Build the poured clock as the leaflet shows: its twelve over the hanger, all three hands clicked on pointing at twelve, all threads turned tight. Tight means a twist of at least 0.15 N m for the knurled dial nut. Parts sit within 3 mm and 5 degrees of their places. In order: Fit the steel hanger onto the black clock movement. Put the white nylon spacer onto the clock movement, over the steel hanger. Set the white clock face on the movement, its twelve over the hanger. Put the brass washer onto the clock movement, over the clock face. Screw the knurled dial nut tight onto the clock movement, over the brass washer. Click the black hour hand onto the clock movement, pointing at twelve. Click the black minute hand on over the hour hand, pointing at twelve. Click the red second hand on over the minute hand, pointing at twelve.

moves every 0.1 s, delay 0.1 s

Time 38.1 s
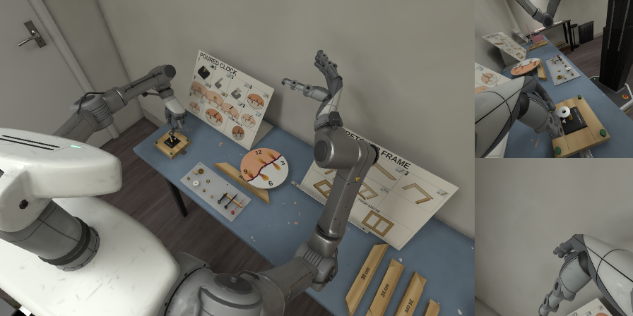C555 R542610395436483575576490564104t509490633i525612635m507613635r489613631e550695294 L429731449483596476419501559003t517463622i519435624m507453572r489455564e381660405

hold
hold
L498502494500501500500
L496506491500502500500
L496510492500502500500
L498511495
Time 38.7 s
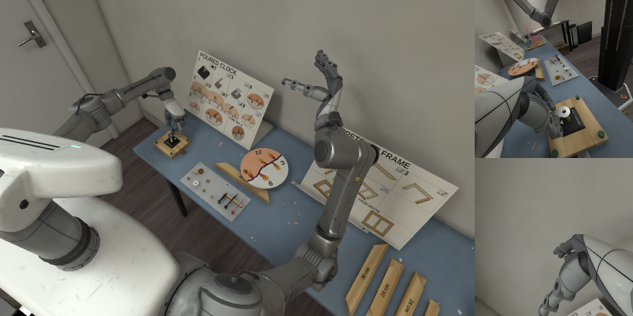C555 R542610395436483575576490564104t509490633i525612635m507613635r489613631e550695294 L428734447483596476421501561003t517463622i519435624m507453572r489455565e380661404

L499511497
L500510498
L500508498
L500506498
L499506498
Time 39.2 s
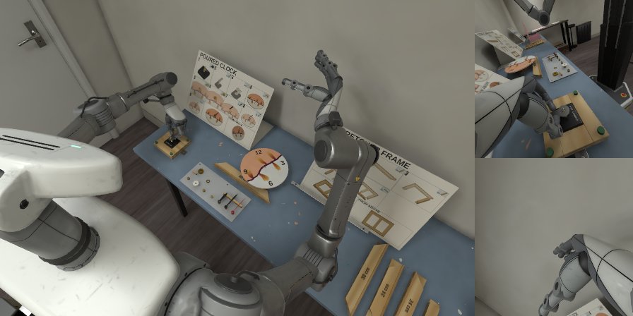C555 R543610395436483575576490564104t509490633i525612635m507613635r489613631e550695294 L428739446483596476421501561003t517463622i519435623m507453572r489455565e382663403

L499507498
L500507498
L500505498
L500502498
hold
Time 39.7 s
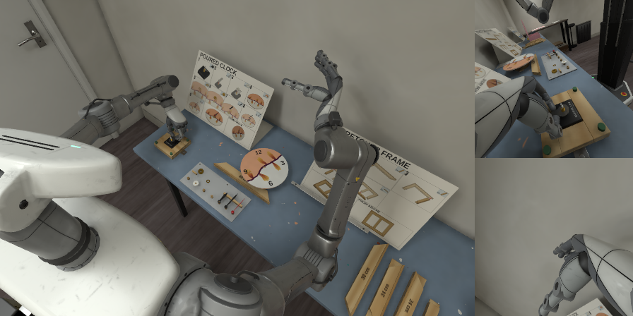C555 R543610395436483575576490564104t509490633i525612635m507613635r489613631e550695294 L428742447483596476421501561003t517463622i519435623m507453572r489455565e386665403

hold
Lt501496499i501504499
L500499498t501495499i501505499m500500499r500499499
Lm500499499r500499498
L499499498m500499498
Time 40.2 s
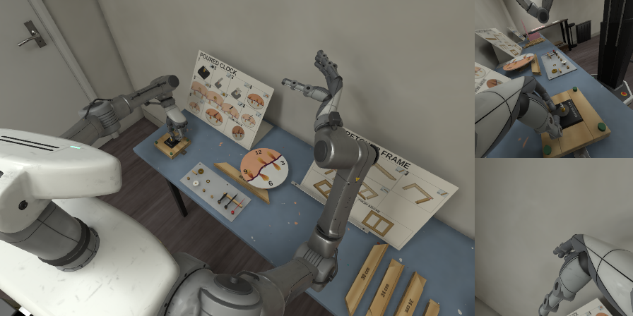C555 R543610395436483575576490564104t509490633i525612635m507613635r489613631e550695294 L428742447483596476421501561003t517463622i519436624m507453571r489455564e386665403

hold
Lt500496499i500504498
Lt500498499i500502499
Lt500501500i501500500m500500501
Li500499500
Lt500501500
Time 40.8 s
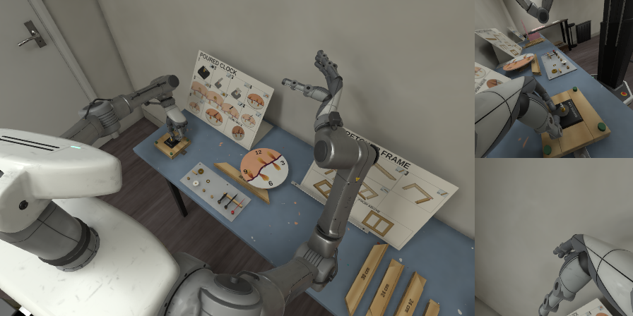C555 R543610395436483575576490564104t509490633i525612635m507613635r489613631e550695294 L428742447483596476421501561004t517464622i519436624m507452570r489454563e386665403

Lt500502500i500498500
Lt500504500i500496500
Lt499507500i499493500m500501502r500501502
Li499493500m500501505r500502505
Lt499506501i499495501m500500506r500501506
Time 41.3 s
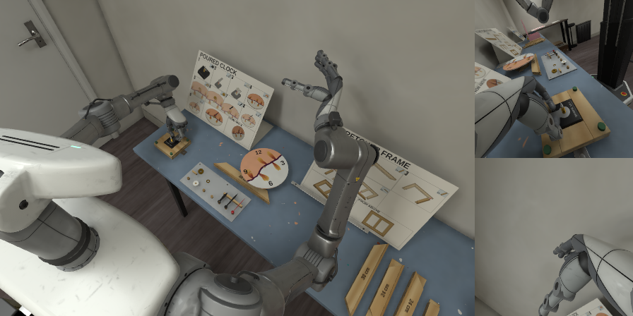C555 R543610395436483575576490564104t509490633i525612635m507613635r489613631e550695294 L428742447483596476421501561009t517467622i519432623m507452572r489455563e386665403

Lt500501500i499500500m500500506r500501505
Lt500499500i500502500r500500504
Lt500498500
Lt500498500m500500501r500500501
hold
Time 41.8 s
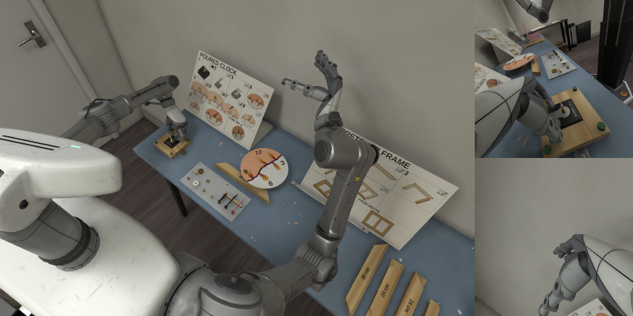C555 R542610395436483575576490564104t509490633i525612635m507613635r489613631e550695294 L428742447483596476421501561013t516470622i518429624m507453579r489456571e386665403

Lt500501500i500499500
L500492497t499504500i499496500
L500484497
L500473497
L500465496500499500500
L502471492500495500500
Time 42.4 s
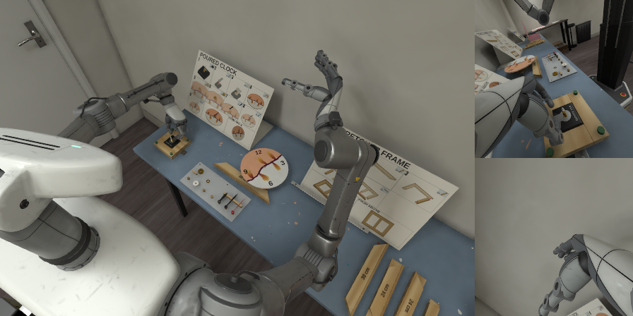C555 R542610395436483574576490564104t509490633i525612635m507613635r489613631e550695294 L428735446482596476421501561018t516473622i517425624m507453580r489456571e378662403

L504485487499490500500
L507497481499485499500
L509502478499482499500
L509503476499481499500e469507487
L509503475499480499500
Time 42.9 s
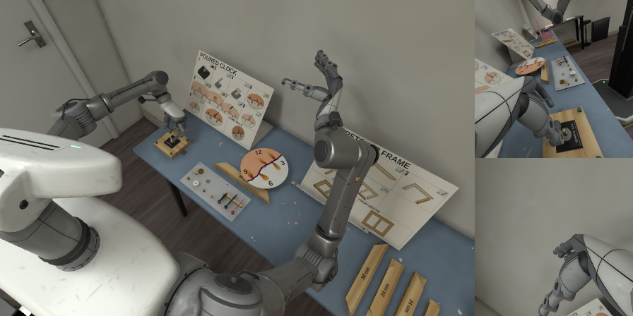C555 R543610395436483574576490564104t509490633i525612635m507613635r489613631e550695294 L431730440487595473411500545018t516473622i517425624m507453580r489456571e365664400

L509504474499480499500
L510505474499480499500
L510504475499480499500
L510504475499480499500
L509504475499480499500
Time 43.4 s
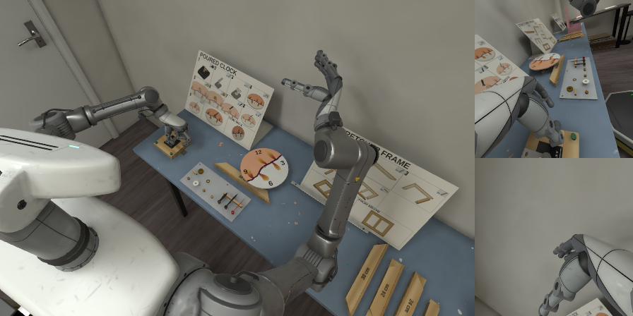C555 R542610395436483574576490564104t509490633i525612635m507613635r489613631e550694294 L436732427497595469401501512018t516473622i517425624m507453580r489456571e349666392

L509504475500480499500
L510504475500480499500
L510504474500480499500
L510505474499481499500
L510505474499481499500
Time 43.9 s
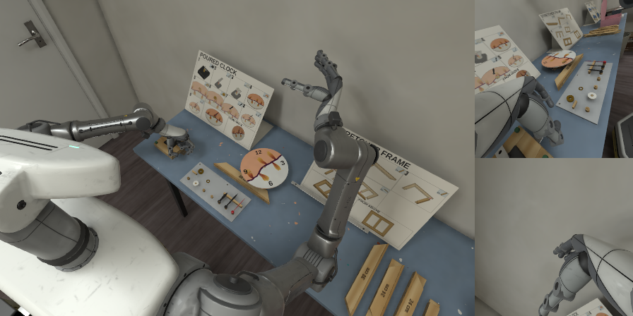C555 R542610395436483574576490564104t509490633i525612635m507613635r489613631e550694294 L442734415509595469403501477018t516473622i517425624m507453580r489456571e338670383

L510504473500481499500
L510504473500481500500
L510504474500481500500
L510504475500480500500
L510504475500480500500e509539462
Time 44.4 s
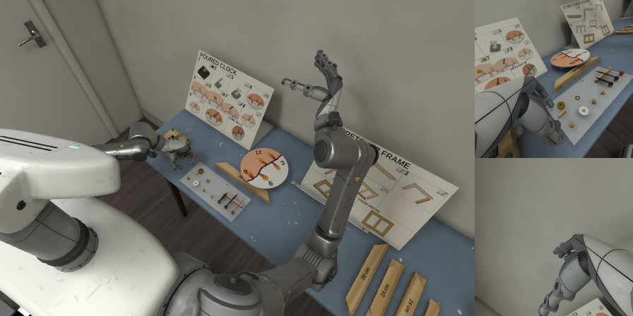C555 R542610395436483574576490564104t509490633i525612635m507613635r489613631e550694294 L448736401520594473418501443018t516473622i517425624m507453580r489456571e335687365

L510504475500482500500
L508504480500486500500
L505503486500490500500
L503502493500494500500
L501501497
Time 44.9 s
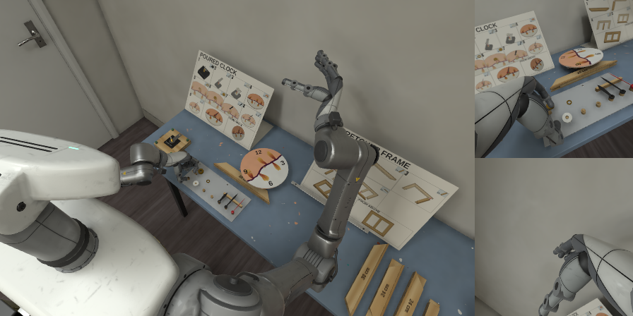C555 R543610395436483575576490564104t509490633i525612635m507613635r489613631e550694294 L452738392527594479435501424018t516473622i517425624m507453580r489456571e339699352

hold
hold
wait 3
L499500499
hold
hold
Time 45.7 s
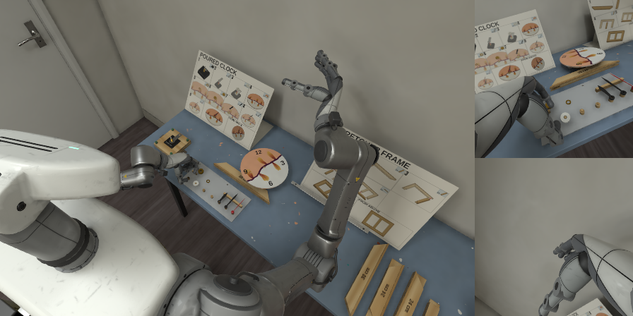C555 R543610395436483575576490564104t509490633i525612635m507613635r489613631e550694294 L452738392527594479436501423018t516473622i517425624m507453580r489456571e340700350

hold
L503503497
L507507494
L510512492
L511515492
L508515494
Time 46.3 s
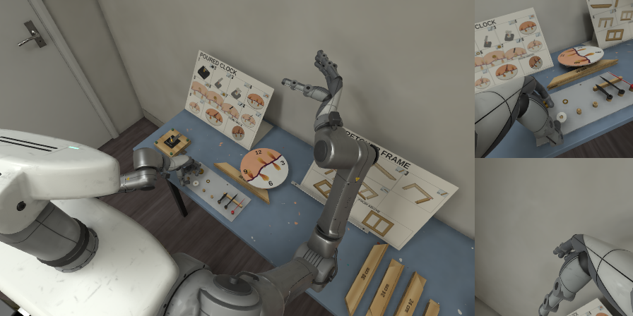C555 R543610395436483575576490564104t509490633i525612635m507613635r489613631e550694294 L454741390527594479436501423018t516473622i517425624m507453580r489456571e342703349

L503511497
L499506498
hold
hold
hold
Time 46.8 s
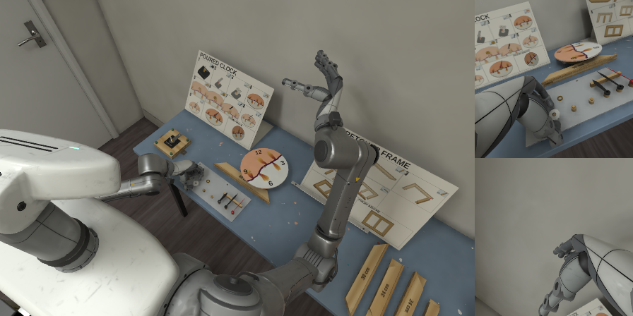C555 R543610395436483575576490564104t509490633i525612635m507613635r489613631e550694294 L456746388527594479436501423018t516473622i517425624m507453580r489456571e344705346

Lt500498500i500502500
Lt501495500i501505500
hold
Lt501495500i501505500
Lt501495500i500505500
Lt501495500i500505500
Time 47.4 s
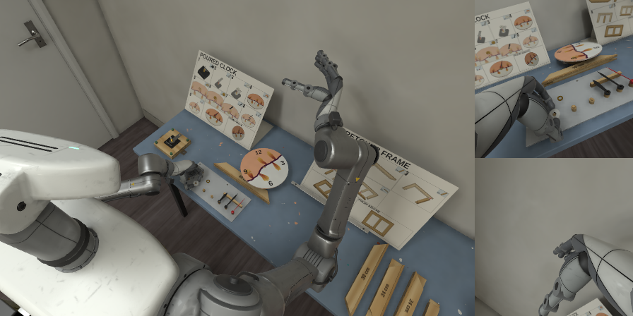C555 R543610395436483575576490564104t509490633i525612635m507613635r489613631e550694294 L456746389527594479436501423010t517468622i518431624m507453580r489456571e344705346

Lt500499499i500501499
Lt500496499i501504498m500500498r500500498
Lt500496498m500500496r500500497
Lt500495499i501505498r500500497
Lt500496499m500500497r500500497
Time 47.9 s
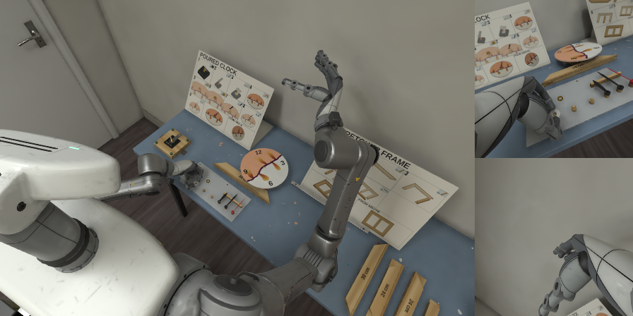C555 R543610395436483575576490564104t509490633i525612635m507613635r489613631e550694294 L456746389527594479436501423007t517466622i519433623m507453577r489456569e344705346

Lt500496499m500500497r500500497
Lt500496499m500500497r500500497
L500499499t500496499m500500497r500499497
L500496499t500496499m500500497r500499497
L499491500
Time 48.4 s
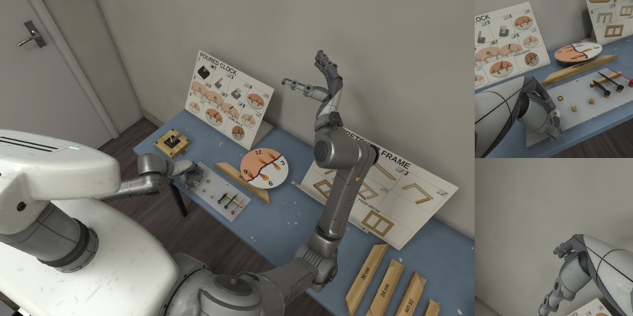C555 R543610395436483575576490564104t509490633i525612635m507613635r489613631e550694294 L456746389527594479436501423007t517466622i519433623m507453572r489456564e344705346

L497484505t500498499i500502499m500499499r500499499
L493478511t500498500i500502500m500500501r500500501
L487474519t500498500r500500502
L482472527t500498500m500500502
L477479534t500497499i500503499
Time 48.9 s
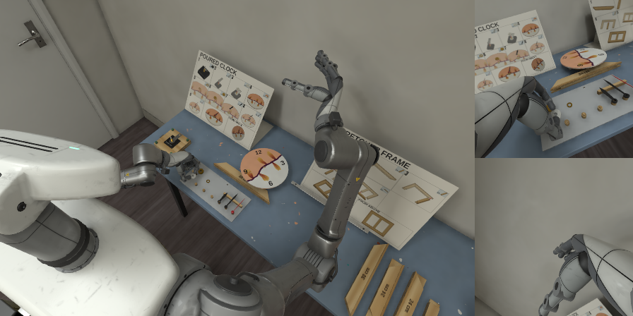C555 R543610395436483575576490564104t509490633i525612635m507613635r489613631e550694294 L451735396527594479436501423006t517465622i518433624m507453572r489455564e339698354

L474487540
L472494544t500497499m500500501r500500501
L471498545t500497499
L470499546t500497499
L470499546t500496499i501504499
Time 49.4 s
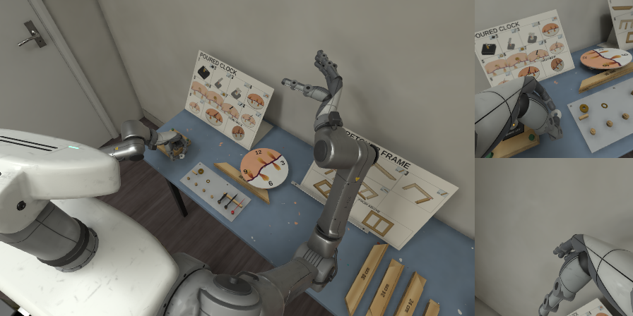C555 R542610395436483575576490564104t509490633i525612635m507613635r489613631e550694294 L437732419527594479436501423006t517465622i518434624m507452573r489455565e331684365

L470499546t500496499m500500499r500500499
L471499545t500495499i501505498m500500498r500500498
L473499541t500495499m500500497
L476499536t500495499r500499498
L483499525t500495498
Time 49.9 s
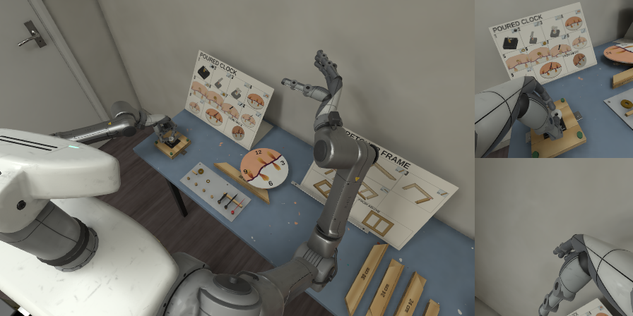C555 R542610395436483575576490564104t509490633i525612635m507613635r489613631e550694294 L424732440527594478436501423006t517465622i519434624m507452571r489455563e329673372

L489498516t500495498i501505498
hold
L499498501t500496499i501504499
Lt499497499i500503499m500500501r500501501
Lt499497499m500500502r500501502
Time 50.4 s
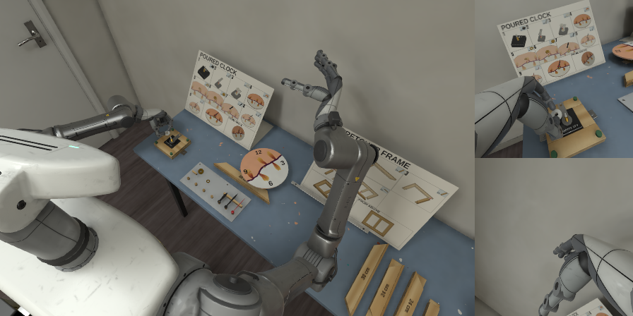C555 R542610395436483575576490564104t509490633i525612635m507613635r489613631e550694294 L420732446527594479436501423006t517465622i519434624m507452570r489454562e329670375

Lt499497499
Lt500497499m500500502
L503499497
L507499493
L510501491
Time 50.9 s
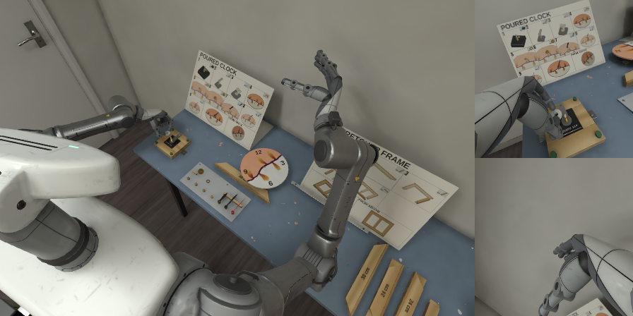C555 R542610395436483575576490564104t509490633i525612635m507613635r489613631e550694294 L421732446527594479436501423006t517465622i518434624m507453573r489455564e329670375

L509505491
L506508494
L503511497
L501511498
L500509498
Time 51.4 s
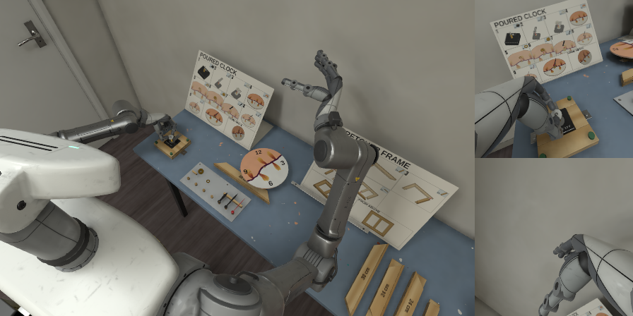C555 R542610395436483575576490564104t509490633i525612635m507613635r489613631e550694294 L424736443527594479436501423006t517465622i518434624m507453573r489455564e331674374

L499507499
L500506499t499497499i501504498r500500501
L500506499t499497499
L500506499t499497499
L500505498t499497499
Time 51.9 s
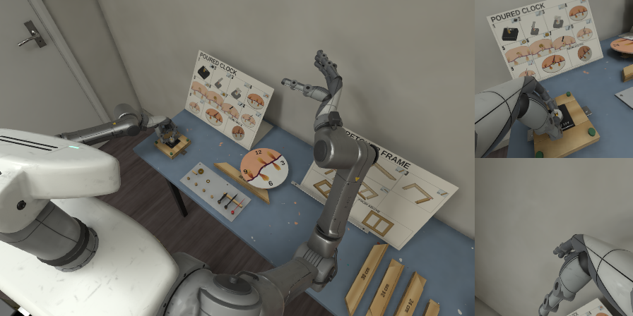C555 R542610395436483575576490564104t509490633i525612635m507613635r489613631e550694294 L424741443527594479436501423006t517465622i519434624m507452573r489455565e332676373

Lt499497499i500503499
Lt499496499
L501499499t499496499
Lt499497499
Lt499498499i500502499
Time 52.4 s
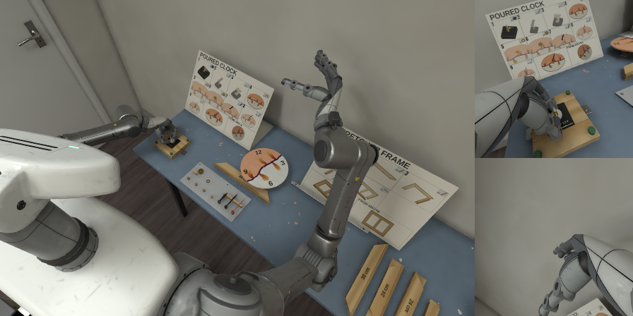C555 R542610395436483575576490564104t509490633i525612635m507613635r489613631e550694294 L424742443527594479436501423006t517465622i518434624m507452573r489455565e332677373

Lt500501500i500501500
Li500499500
Lt500501500
Lt500502500i500497500m500500502r500500501
Lt499505500i499494500m500500504r500501503
Lt499506500i499494500m500500505r500501505
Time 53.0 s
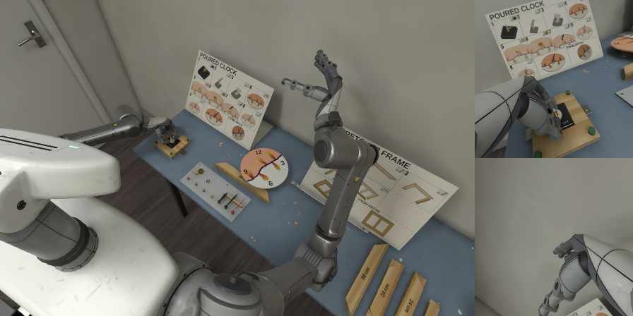C555 R542610395436483575576490564104t509490633i525612635m507613635r489613631e550694294 L424742443527594479436501423008t517466622i518433624m507453574r489455565e332677373

Lm500500504r500501504
Lm500500503
Lr500500501
Lr500500501
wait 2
Rm500499500
Ri497500500m499484499r500491501
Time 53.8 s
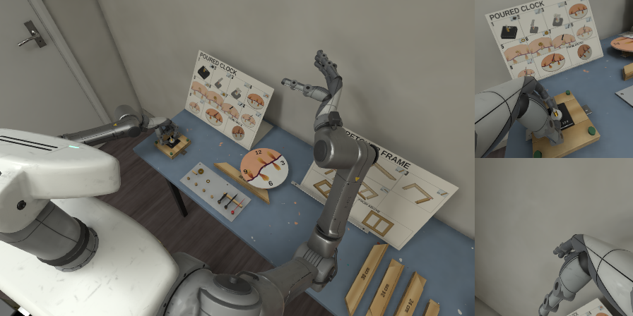C555 R542610395436483575576490564104t509490633i525612635m507613635r489613631e550694294 L424742443527594479436501423017t516472622i517427624m507453580r489456571e332677373

Ri494500500m498457486r499460495
Ri493500499m500442461r500434467
Ri495500499m501455450r500445446
Rm502480462r502474452
Rr501496473
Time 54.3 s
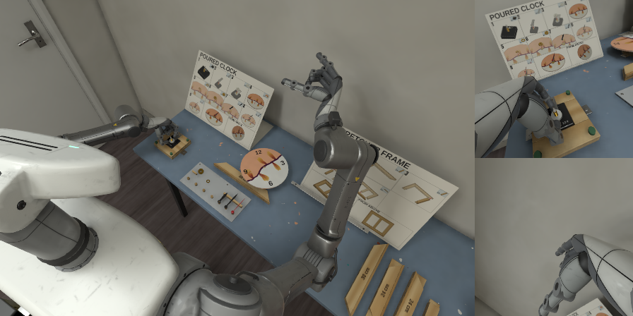C555 R542610395436483575576490564074t509490633i517612634m506549590r488544588e550694294 L424742443527594479436501423017t516472622i517427624m507453580r489456571e332677373

Rm500499495
Rr500501496
hold
hold
Re506497497
Re522489485
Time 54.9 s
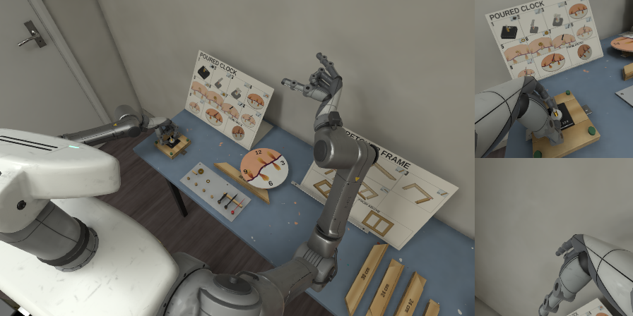C555 R542610395436483575576490564073t509490633i517612634m506547581r489544572e550694294 L424742443527594479436501423017t516472622i517427624m507453580r489456571e332677373

Re535480476
Re539474472
Re537470473
Re535467475
Re531466478
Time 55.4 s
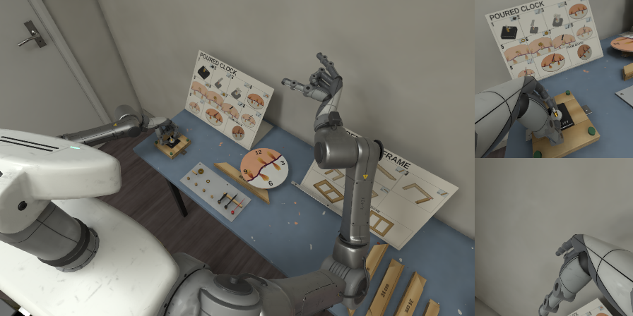C555 R542610395436483575577490564073t509490633i517612634m506547581r489544572e569681280 L424742443527594479436501423017t516472622i517427624m507453580r489456571e332677373

Re528465480
Re525464483
Rt500503500i499497501e522464485
R500503499499499498500t501506501i499490502e518468487 L500496499t500504500i500496500
R501508500498498496500t501509500i499487501 L499492499t499507500i499493500
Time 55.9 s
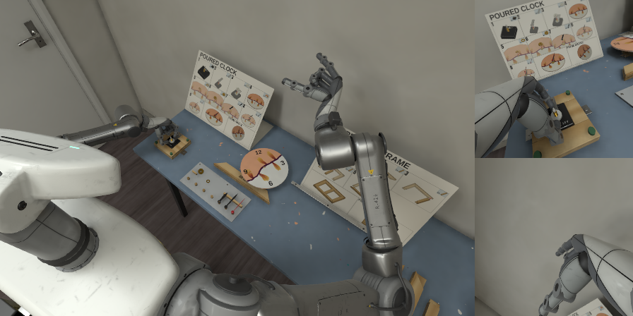C555 R542610395436483574576490564070t509492633i516610634m506547581r489544572e579668272 L424742443527594479436501423017t516472622i517426624m507453580r489456571e332677373

R502518501496496492500t501510500i500487500 L499483499t498510501i499490501
R503527502494493487500t501510500i500490497 L500475499t498510505i499490505
R505532503493492485500t502510498i501496499 L503471497t497512507i500492506
R508534504492492484500t501505499i500496497 L506474495500498500500t498507505i500493505
R508536504492492484500t501505497i500498498e509403503 L513481491500495500500i500496503
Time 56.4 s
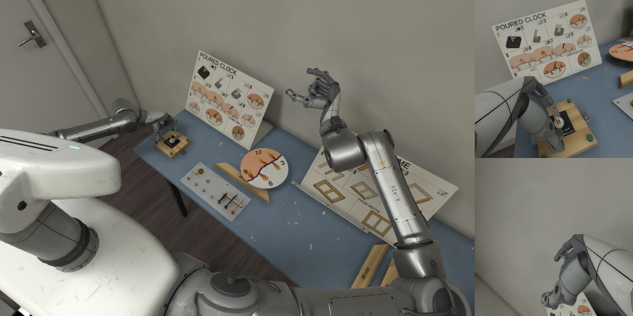C555 R543623397427501568567482572046t512508633i516593634m506547581r489544572e588645264 L425732443527594479437501423039t513488628i516412630m507453580r489456571e330673374

R509535503492493483500t500503500i500497499m500500499r500500499e501418511 L522488487500493501500t500501501
R506536502492492483500t500500499i500500499m500501500 L530494482500492501500
R506535503491492483500t500500499i500501500 L534495480500490501500
R506537503491492483500i500501500 L535497478500489501500
R504536504491492483500r500500501 L535496478501489501500
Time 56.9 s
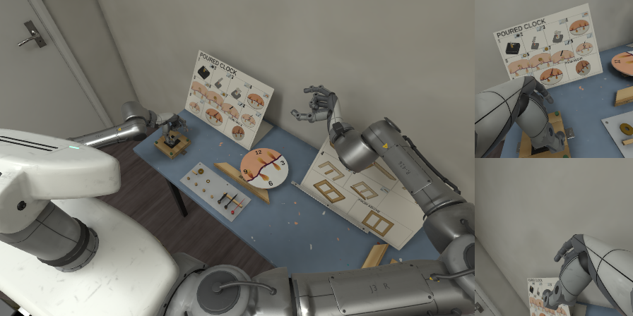C555 R547643399422531555550476583043t512510631i516591632m506548580r489544571e589609270 L438727435528594483449500414043t512490630i516409632m507453580r489456571e335681372

R503537505491492483500m500499500e488470535 L535496478501490501500
R503537505491492482500e485470538 L535496479501490501500t500499500
R503537505492492482500e483474540 L535496479500490501500
R503537505492492483500e482480541 L535496479500489502500e540521500
R503536505492492483500e481484542 L535495478500489502500e541518500
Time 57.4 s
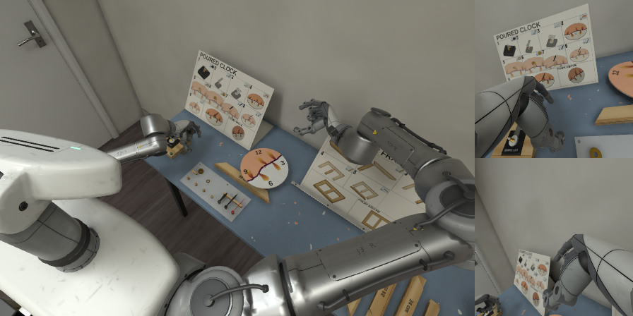C555 R550664401429560538529476593042t512511630i516591632m506547580r489544572e583595286 L457725425529595489466500406042t512489630i516409632m507453580r489456571e352696369

R503536505492492483500e479488542 L535495478501490502500
R503536504492492483500 L535496478501490501500
R502537505492493483500 L535496479500490501500
R501537505492493483500 L535496479500489501500
R501537505492492483500 L535496479500489502500
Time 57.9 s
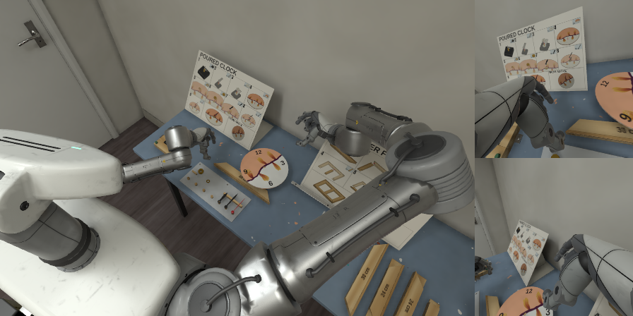C555 R553684404446582519510484598042t512511630i516591632m506547580r489544572e574590305 L475723414529596496485500401042t513489630i516409632m507453580r489456571e373705367

R501536505492492483500e471504544 L535496478500490502500e548505495
R501537505492492483500e469507543 L535496478500490502500e547502495
R501540505493493485500e473515539 L532497480501490501500e545501493
R500544504494494487500 L530498482501491501500e541500492
R500549501496496491500 L523504486500493501500e530500493
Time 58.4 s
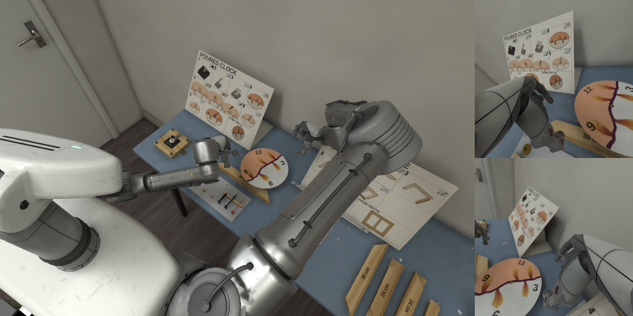C555 R555705406468595500493497600042t512511630i516591632m506547580r489544572e561593324 L492722404527596501504501400042t513489630i516409632m507453580r489456571e398708363

R499551500 L514510490500496501500
R499544498e496539512 L505513495500498500500
R498530499e497530508 L501511498
R497514499 L498507499
R498506498
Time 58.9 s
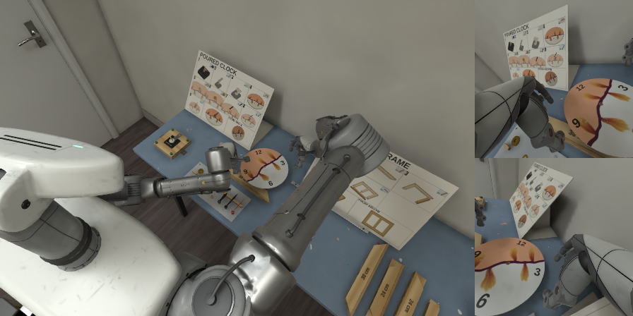C555 R555727406474596497490501600042t512511630i516591632m506547580r489544572e558611332 L498727401525597503509500400042t513489630i516409632m507453580r489456571e405709359

R499499499
L499499500
hold
hold
hold
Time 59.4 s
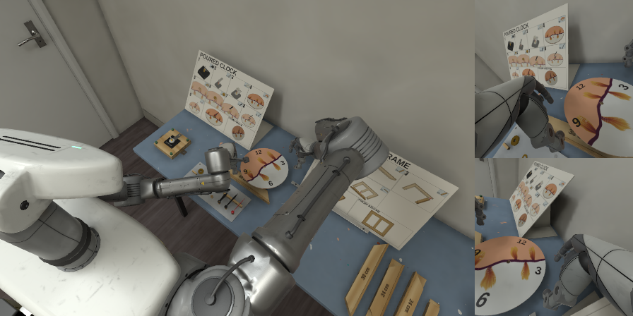C555 R555727406474596497490500600042t512511630i516591632m506547580r489544572e558611332 L498727401526597503509500400042t513489630i516409632m507453580r489456571e405709359

R498497499 L498499500
hold
R498498499
hold
hold
R498506500 L500506500
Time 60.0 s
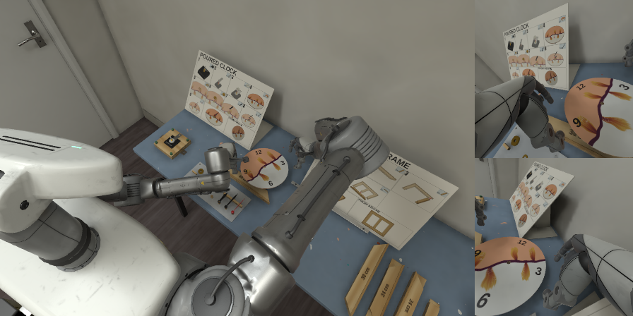C555 R555727406474596497490500600042t512511630i516591632m506547580r489544572e558611332 L498727401526597503509500400042t513489630i516409632m507453580r489456571e405709359

R498515500 L501515500
R497526500 L503526500
R495531500 L506530500
R491523499501500499500 L510522500
R488511498 L512511500
